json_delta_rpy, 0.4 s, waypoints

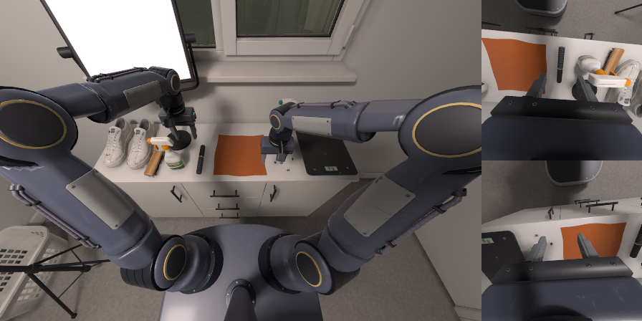R 402 -127 201, 0 0 -100, 0 100 0, 62. L 480 217 263, 0 0 -100, -1 100 0, 60. Base. Head 0 56. Camera 44 0 737, 56 0 -83, 0 -100 0

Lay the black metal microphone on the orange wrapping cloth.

{"right": {"position": {"x": 36.7, "y": -20.5, "z": -26.8}, "rotation": {"roll": 0.0, "pitch": 0.1, "yaw": 0.0}, "grip": 0.25}, "left": {"position": {"x": 46.6, "y": -15.1, "z": -81.6}, "rotation": {"roll": 0.1, "pitch": 0.0, "yaw": 0.6}, "grip": 0.54}, "head": {"pan": 0.2, "tilt": -0.2}}
